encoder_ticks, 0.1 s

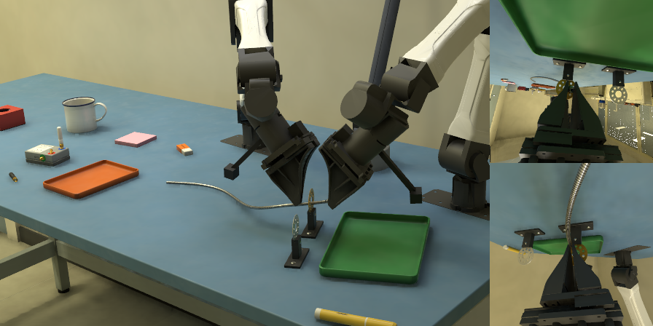R joints 49 36 76 43 59 -61, 352 121 61, -14 62 -77, -90 -40 -15, 4. L joints 9 -21 143 23 57 -42, 318 188 62, 39 -62 -69, 87 49 5, 11. Camera 1336 1107 634, -62 -71 -34, -74 67 -6
2608,2454,2908,2536,2723,1359,4,2155,1812,3675,2306,2697,1572,11

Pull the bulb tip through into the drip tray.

2608,2454,2908,2536,2723,1359,19,2155,1812,3675,2306,2697,1572,1
